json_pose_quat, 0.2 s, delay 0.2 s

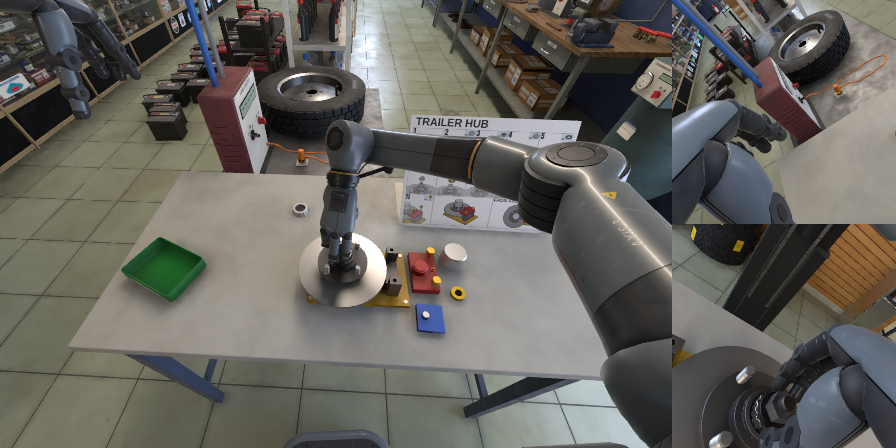R 494 -33 987, 0 0 -100, -97 25 0, 34, tips 17 22 124, 26 71 125, 6 72 125, -13 40 66. L 530 297 1316, 0 0 -100, -100 0 0, 96, tips 17 13 122, 29 -106 123, 6 -107 125, -18 -107 121. Head -2 49. Camera 129 -3 1478, 66 -2 -75, -4 -100 0
{"right": {"position": [0.494, -0.033, 0.987], "rotation": [0.000, -0.610, 0.792, -0.002], "gripper": 0.034, "thumb": [0.017, 0.022, 0.124], "index": [0.026, 0.071, 0.125], "middle": [0.006, 0.072, 0.125], "ring": [-0.013, 0.040, 0.066]}, "left": {"position": [0.530, 0.297, 1.316], "rotation": [0.001, 0.707, -0.707, 0.000], "gripper": 0.096, "thumb": [0.017, 0.013, 0.122], "index": [0.029, -0.106, 0.123], "middle": [0.006, -0.107, 0.125], "ring": [-0.018, -0.107, 0.121]}, "head": [-0.037, 0.851]}

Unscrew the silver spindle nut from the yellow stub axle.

{"right": {"position": [0.492, -0.034, 0.987], "rotation": [0.001, -0.238, 0.971, 0.002], "thumb": [0.016, 0.022, 0.124], "middle": [0.006, 0.073, 0.125]}, "left": {"position": [0.529, 0.297, 1.316], "rotation": [0.000, 0.708, -0.707, 0.000]}}
